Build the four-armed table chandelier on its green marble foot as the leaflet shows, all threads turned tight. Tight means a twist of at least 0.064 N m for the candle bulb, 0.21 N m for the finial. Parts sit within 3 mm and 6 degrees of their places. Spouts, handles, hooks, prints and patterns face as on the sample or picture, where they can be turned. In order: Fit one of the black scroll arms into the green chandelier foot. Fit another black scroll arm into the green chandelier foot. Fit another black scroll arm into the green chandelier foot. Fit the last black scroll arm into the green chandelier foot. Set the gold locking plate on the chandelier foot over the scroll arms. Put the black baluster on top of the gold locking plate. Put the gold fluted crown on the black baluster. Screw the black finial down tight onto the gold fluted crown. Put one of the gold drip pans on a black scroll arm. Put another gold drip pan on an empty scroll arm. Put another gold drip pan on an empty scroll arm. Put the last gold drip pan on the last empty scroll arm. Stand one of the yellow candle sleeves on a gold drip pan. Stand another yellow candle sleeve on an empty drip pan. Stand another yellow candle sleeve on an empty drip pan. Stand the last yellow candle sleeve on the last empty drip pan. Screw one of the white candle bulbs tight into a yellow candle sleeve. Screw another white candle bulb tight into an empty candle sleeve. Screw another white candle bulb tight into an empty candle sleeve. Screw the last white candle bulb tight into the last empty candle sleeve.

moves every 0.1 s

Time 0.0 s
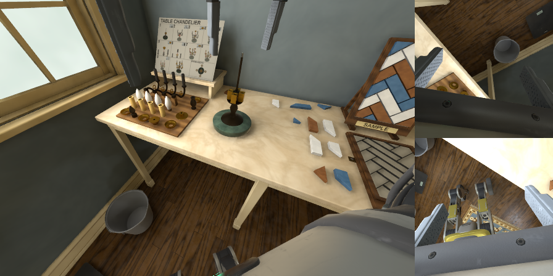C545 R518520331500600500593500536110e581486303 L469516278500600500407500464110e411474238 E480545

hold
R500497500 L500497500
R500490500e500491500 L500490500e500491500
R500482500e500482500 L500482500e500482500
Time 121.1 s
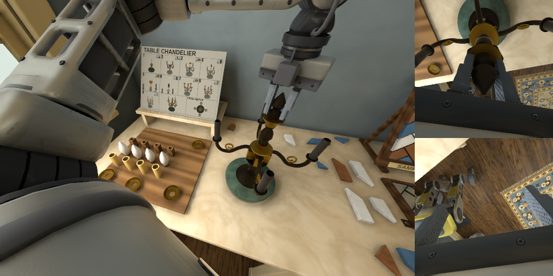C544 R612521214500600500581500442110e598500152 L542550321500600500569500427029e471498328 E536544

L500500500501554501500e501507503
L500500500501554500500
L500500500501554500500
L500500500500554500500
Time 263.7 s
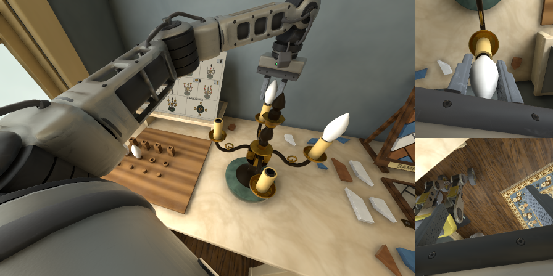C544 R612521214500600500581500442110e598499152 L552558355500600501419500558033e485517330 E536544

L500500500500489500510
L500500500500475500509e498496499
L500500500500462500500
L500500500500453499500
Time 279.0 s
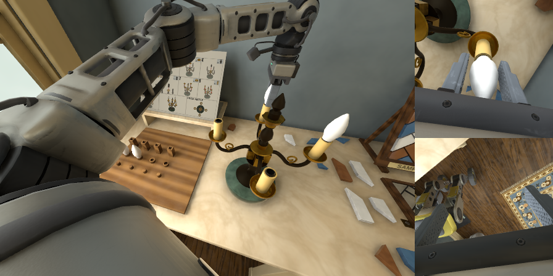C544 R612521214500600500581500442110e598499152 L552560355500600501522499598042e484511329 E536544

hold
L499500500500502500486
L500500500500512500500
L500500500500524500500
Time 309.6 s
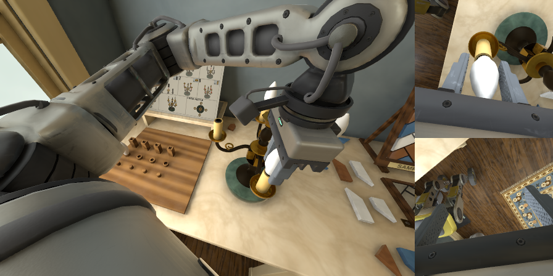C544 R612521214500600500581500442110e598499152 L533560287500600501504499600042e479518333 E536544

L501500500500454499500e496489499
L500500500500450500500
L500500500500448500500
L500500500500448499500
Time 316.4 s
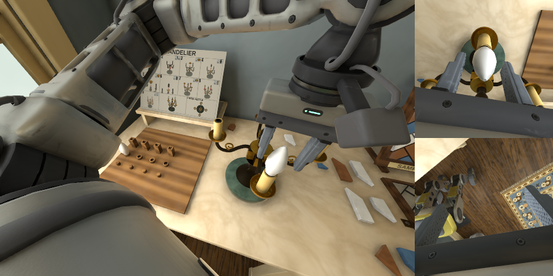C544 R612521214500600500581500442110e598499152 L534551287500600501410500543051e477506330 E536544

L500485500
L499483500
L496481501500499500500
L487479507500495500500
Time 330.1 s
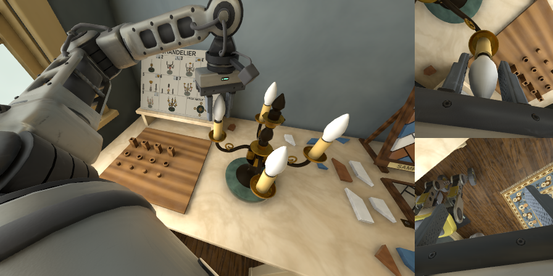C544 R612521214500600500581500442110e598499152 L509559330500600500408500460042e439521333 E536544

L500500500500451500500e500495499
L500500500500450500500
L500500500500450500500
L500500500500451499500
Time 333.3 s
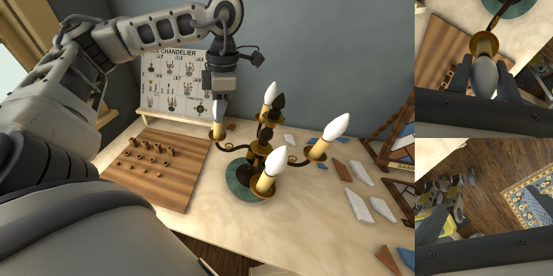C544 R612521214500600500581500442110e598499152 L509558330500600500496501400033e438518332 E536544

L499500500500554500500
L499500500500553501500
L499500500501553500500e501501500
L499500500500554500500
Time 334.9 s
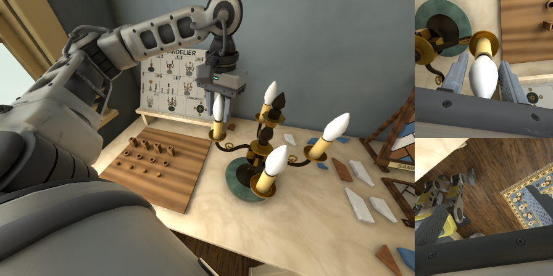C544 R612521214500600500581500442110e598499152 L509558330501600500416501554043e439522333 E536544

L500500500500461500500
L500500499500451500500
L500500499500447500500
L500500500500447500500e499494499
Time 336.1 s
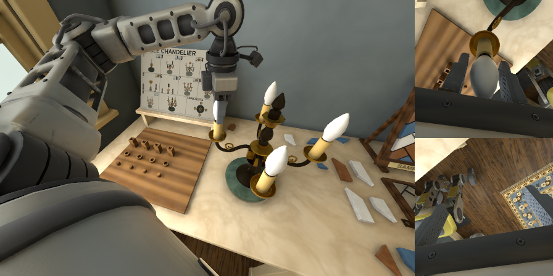C544 R612521214500600500581500442110e598499152 L509559330500600501523501403042e438518332 E536544

L500500500500447500500
L500500500500447499500
L500500500500446499500e498494498
L500500500500446500500
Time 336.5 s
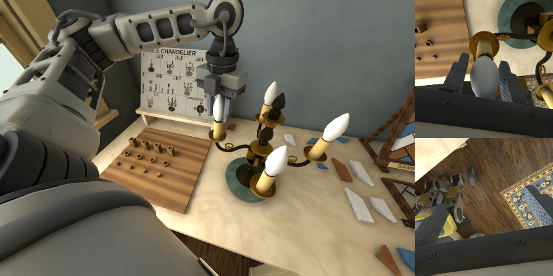C544 R612521214500600500581500442110e598499152 L509559330500600501587500451042e438516332 E536544

L500500500500447500500
L500500500500447500500
L500500500500446500500
L500500500500450500500e498493498
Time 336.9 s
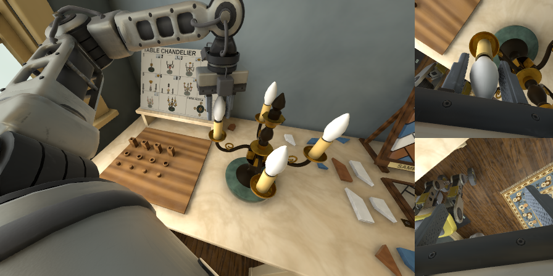C544 R612521214500600500581500442110e598499152 L509559330500600501598500520042e438515332 E536544

L500500500500469500500
hold
hold
hold
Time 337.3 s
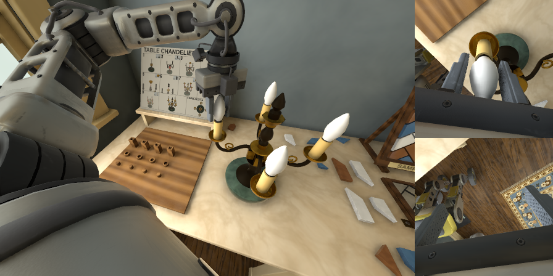C544 R612521214500600500581500442110e598499152 L509559330499600500589500545042e437513331 E536544

L500500500500512500486
L500500500500525500500
L500500500500538500500
L500500500500548500500
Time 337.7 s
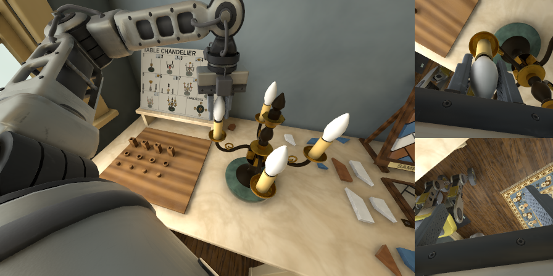C544 R612521214500600500581500442110e598499152 L509559330500600501599500512033e438515332 E536544

L500500500500552500495
L500500500500553500500
L499500500500554500500e500501500
L499500500500554500500
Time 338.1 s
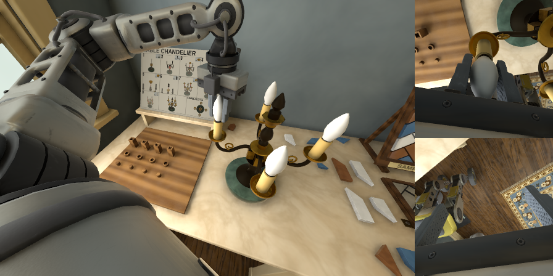C544 R612521214500600500581500442110e598499152 L509559330500600501570500429033e438517332 E536544

L499500500500553501500
L499500500500553501500
L499500500500554500500
L499500500500554500500
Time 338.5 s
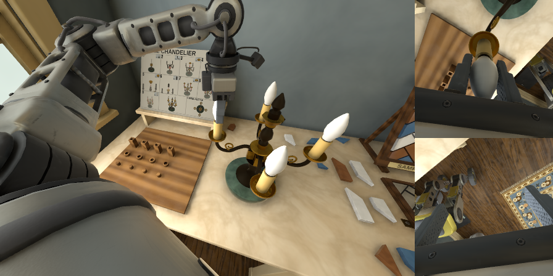C544 R612521214500600500581500442110e598499152 L509559330500600500506500400033e438519333 E536544

L499500500501553500500e500501500
L499500500501553500500
L499500501500554500500
L499500501500554500500
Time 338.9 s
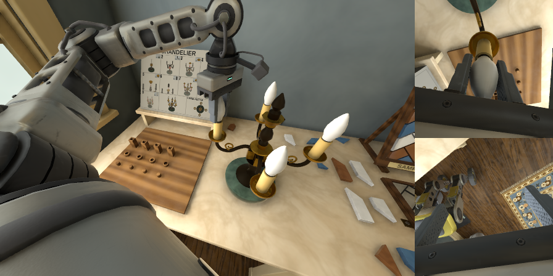C544 R612521214500600500581500442110e598499152 L509559330500600500424500435033e438520333 E536544

L499500501501553500500
L499500501501553500500e500501500
L499500501500553500500
L499500501500553500500
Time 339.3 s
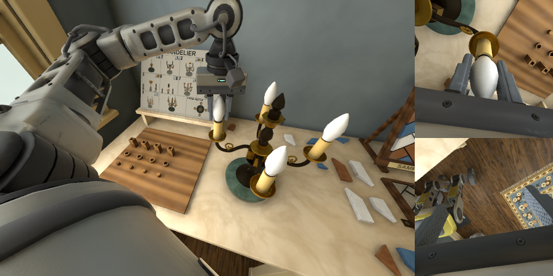C544 R612521214500600500581500442110e598499152 L509559330501600500401501510033e438522333 E536544

L499500501500554501500
L500500501500550501500e501502501
L500500501501530500500
L500500501501510500500
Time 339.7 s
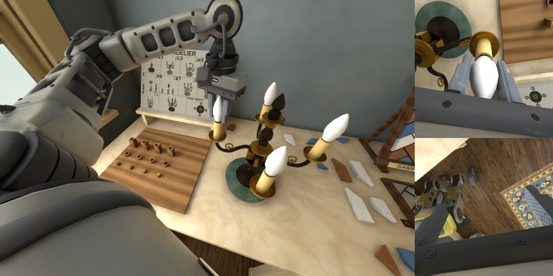C544 R612521214500600500581500442110e598500152 L509559330501600500422500563033e439523334 E536544

hold
hold
L500500501500488500510
L500500501500475500509
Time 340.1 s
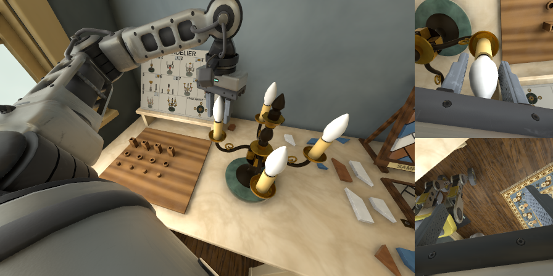C544 R612521214500600500581500442110e598500152 L509559330501600500415500553043e439523333 E536544

L500500500500462500500
L500500499500452500500e499495499
L500500499500448500500
L500500500500447500500
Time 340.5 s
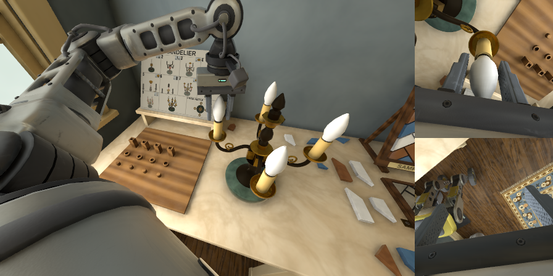C544 R612521214500600500581500442110e598499152 L509559330500600501401500484042e439522333 E536544

L500500500500447500500
L500500500500446499500e499496499
L500500500500446499500
L500500500500447500500
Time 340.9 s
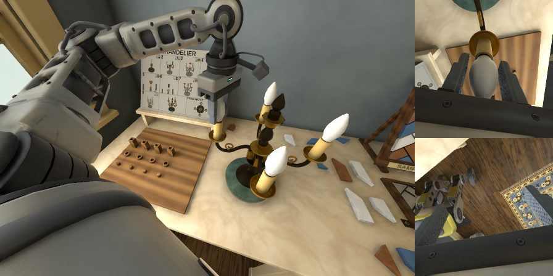C544 R612521214500600500581500442110e598499152 L509559330500600501437501423042e438521333 E536544

L500500500500447500500e499495499
L500500500500447499500
L500500500500447499500
L500500500500447500500
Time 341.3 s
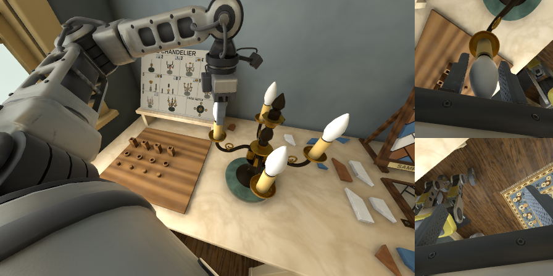C544 R612521214500600500581500442110e598499152 L509559330500600501522501403042e438519333 E536544

L500500500500446500500e499495499
L500500500500446500500
L500500500500447499500
L500499500500447499500e498494498
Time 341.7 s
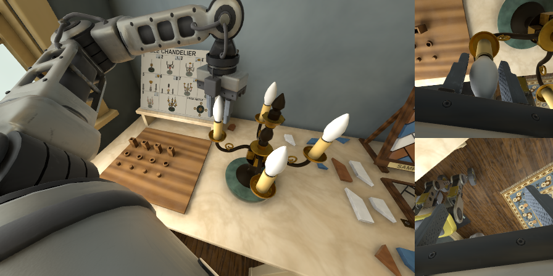C544 R612521214500600500581500442110e598499152 L509559330500600501586500450042e438517332 E536544

L500500500500447500500
L500500500500447500500
L500500500500447500500
L500500500500450500500
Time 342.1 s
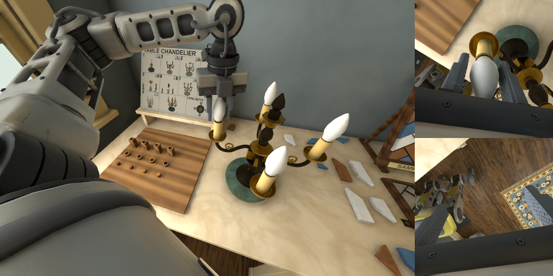C544 R612521214500600500581500442110e598499152 L509559330499600501596500528042e438515332 E536544

L500500500500469499500
hold
L500500500500498500500
hold
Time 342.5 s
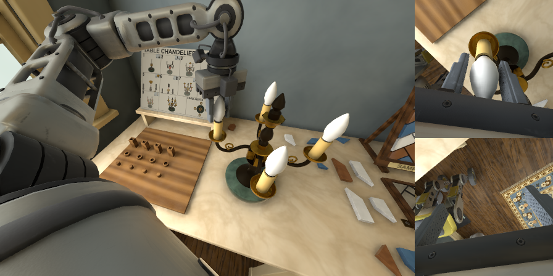C544 R612521214500600500581500442110e598499152 L509559330500600501589500545042e437515332 E536544

hold
L500500500500512500486e499497499
L500500500500526500500
L500500500500539500500
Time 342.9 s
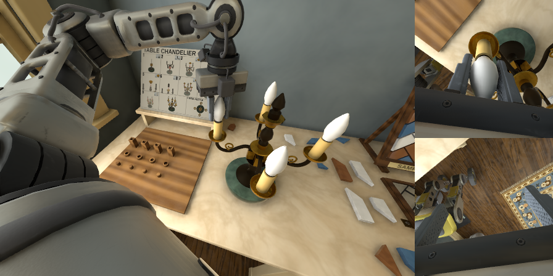C544 R612521214500600500581500442110e598499152 L509559330500600501598500520033e437514331 E536544

L500500500500548501500
L499500500500552501500
L500500500500553500500
L499500500500554500500e500501500
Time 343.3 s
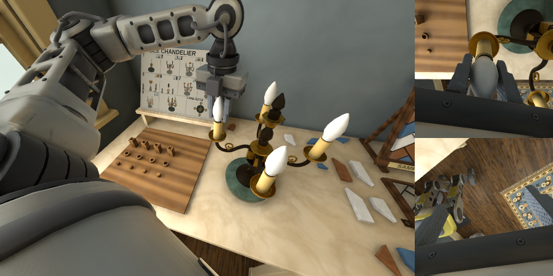C544 R612521214500600500581500442110e598499152 L509559330500600501588500453033e438517332 E536544

L499500500500554500500
L499500500500553501500
L499500500500553501500
L499500500500554500500
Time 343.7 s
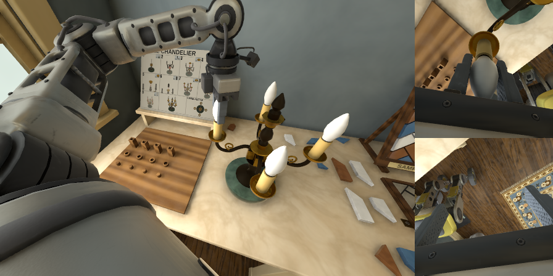C544 R612521214500600500581500442110e598499152 L509559330500600500516500401033e438518333 E536544

L499500500500554500500
L499500500501553500500e500501500
L499500500501553500500
L499500500500554500500
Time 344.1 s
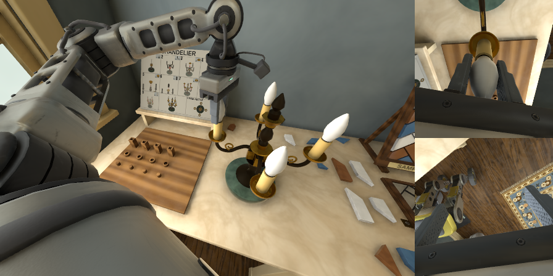C544 R612521214500600500581500442110e598499152 L509560330500600501439501421033e438520333 E536544

L499500501500554500500
L499500501500553500500
L499500501500553500500e500501500
L499500501501554500500
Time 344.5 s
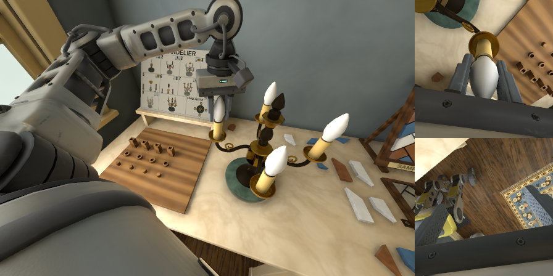C544 R612521214500600500581500442110e598499152 L509560330501600500400501491033e438522333 E536544

L499500501501554500500
L500500501500553501500
L500500501500549501500
L500500501500531500500
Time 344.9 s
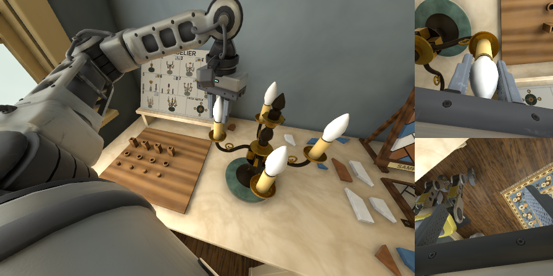C544 R612521214500600500581500442110e598499152 L509560330500600500421500561033e439524334 E536544

hold
hold
hold
L500500501500488500510e499495499
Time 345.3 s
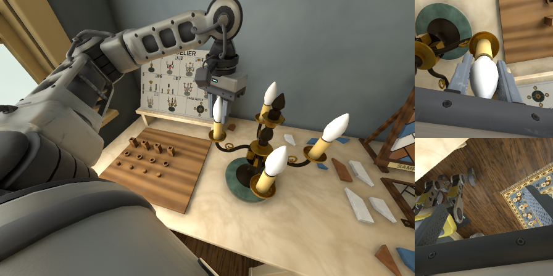C544 R612521214500600500581500442110e598499152 L509560330500600500422500563033e439524334 E536544

L500500501500475500509
L500500500500463500500
L500500499500454500500
L500500500500451500500
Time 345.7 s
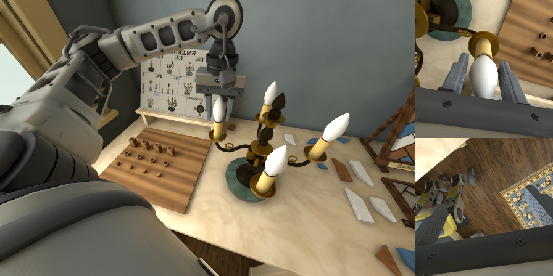C544 R612521214500600500581500442110e598499152 L509560330500600500400500508042e439522333 E536544

L500500500500450500500
L500500500500450500500e498494499
L500500500500450500500
L500500500500450500500
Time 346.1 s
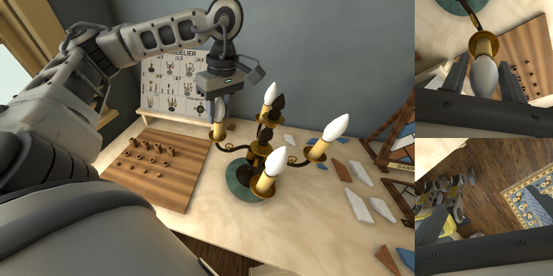C544 R612521214500600500581500442110e598499152 L509560330500600500423500436042e438521333 E536544

L500500500500450499500
L500500500500450499500
L500500500500450500500e499495499
L500500500500450500500
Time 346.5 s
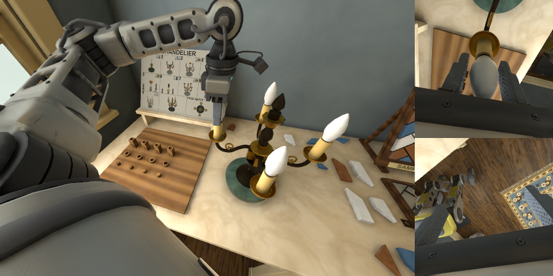C544 R612521214500600500581500442110e598499152 L509560330500600500479500402042e438520333 E536544

L500499500500450500500
L500500499500450500500
L500500500500450500500e499496499
L500500500500450500500
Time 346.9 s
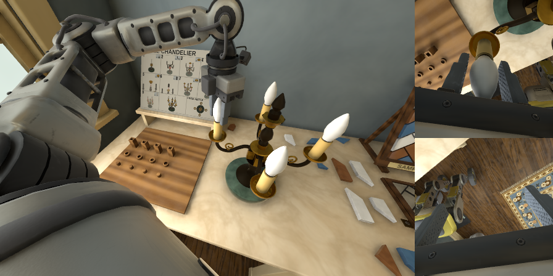C544 R612521214500600500581500442110e598499152 L509560330500600501560501420042e438518332 E536544

L500500500500450500500
L500500500500450499500e499494498
L500500500500450499500
L500500500500450500500
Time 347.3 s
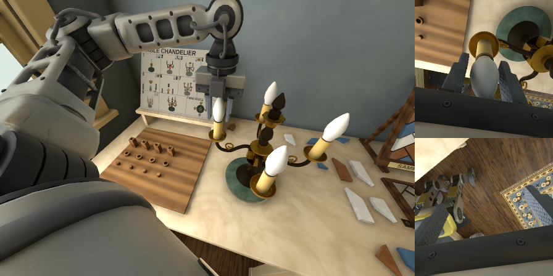C544 R612521214500600500581500442110e598499152 L509560330500600500599500485042e437516332 E536544

L500500500500450500500
L500500500500450500500
L500500499500450500500
L500500499500450500500e499493498
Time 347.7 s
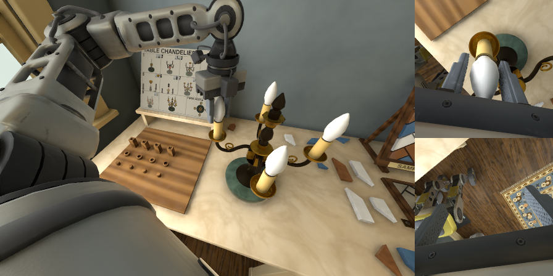C544 R612521214500600500581500442110e598499152 L509560330500600501582500557042e437515332 E536544

L500500500500454500500
L500500500500471500500
hold
hold
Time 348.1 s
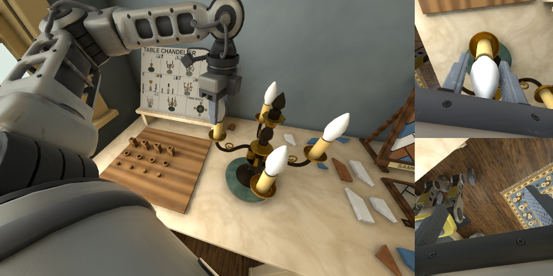C544 R612521214500600500581500442110e598499152 L509559330500600500557500582042e437513331 E536544

hold
L500500500500512500486
L500500500500525500500
L499500500499536500500
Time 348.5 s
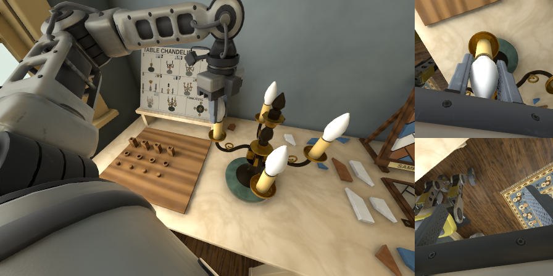C544 R612521214500600500581500442110e598499152 L509559330500600500576500565033e437514331 E536544

L499500500500544500500
L499500500500547500495
L499500500500548501500e500502501
L499500500500549501500
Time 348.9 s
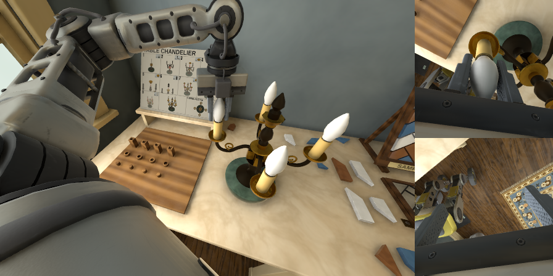C544 R612521214500600500581500442110e598499152 L509560330500600500600500508033e437516332 E536544

L499500500500549500500
L499500500500548500500
L499500500500548501500e501500500
L499500500500548501500
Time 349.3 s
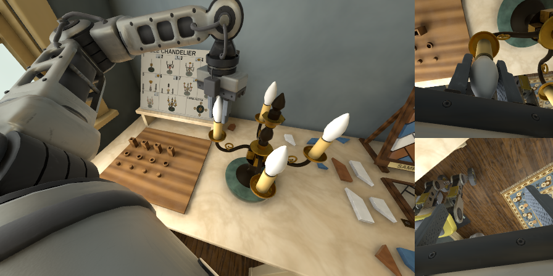C544 R612521214500600500581500442110e598499152 L509560330500600500573500431033e438517332 E536544

L499500500501548500500
L499500500501549500500
L499500500500549501500
L500500500500549500500
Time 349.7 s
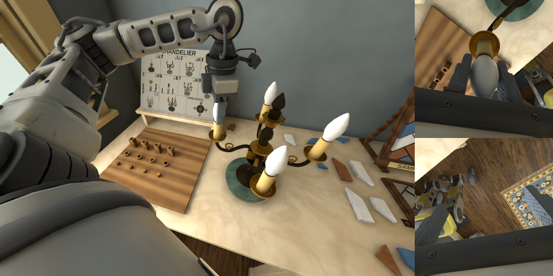C544 R612521214500600500581500442110e598499152 L509560330500600501508501400034e438519333 E536544

L501500500500546500500e499500500
L500500499500529500500
L500500499500511500500
hold
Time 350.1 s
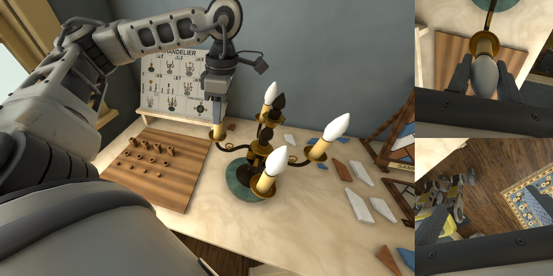C544 R612521214500600500581500442110e598499152 L509560330500600501474501403033e438519332 E536544

hold
L501500499500500500518
hold
hold
L500500500
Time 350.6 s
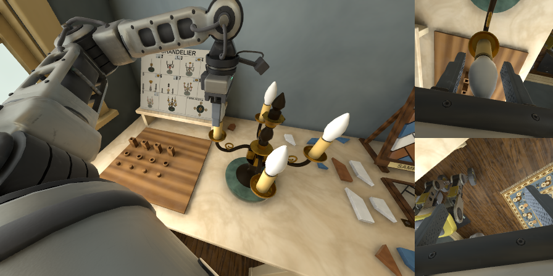C544 R612521214500600500581500442110e598499152 L509560330500600501474501404051e438519333 E536544

hold
hold
L500493500
L500486500
L500482500
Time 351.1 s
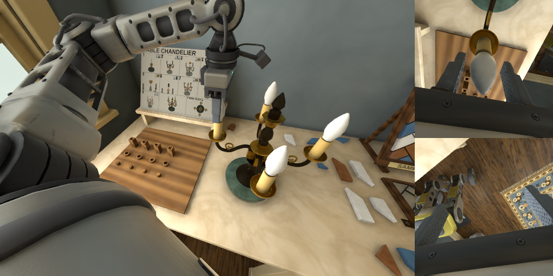C544 R612521214500600500581500442110e598499152 L509556330500600501474501403051e438518332 E536544

L500479500
L500478500
L500478500
L498477500e501486497
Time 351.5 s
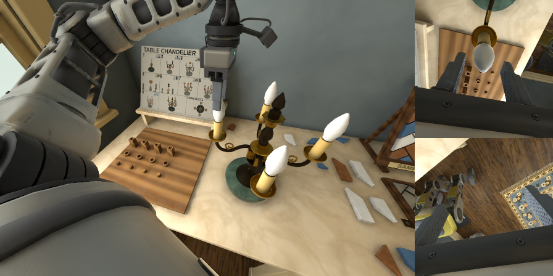C544 R612521214500600500581500442110e598499152 L509546330500600501474501403051e440514332 E536544

L495475501e497481494
L484473502e486479489
L471473504e474482485
L459480505e466496486
